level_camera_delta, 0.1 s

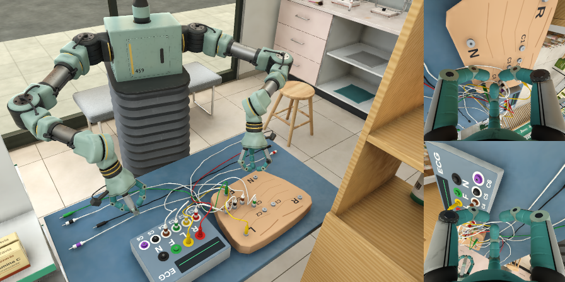R -208 792 672, 36 93 -11, -37 25 89, 20, tips 0 -18 132, 15 9 133, -15 9 133. L 183 805 878, 5 92 -40, 87 -24 -43, 20, tips 0 18 132, 16 -9 133, -16 -9 132. Base. Camera 929, 2 61 79, 100 -4 0

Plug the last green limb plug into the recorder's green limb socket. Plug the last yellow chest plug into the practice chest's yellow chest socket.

R463503515495484515501t500499500i500500500m500500500 L502502555516512495501t500500501i500500500m500500500 B500500500
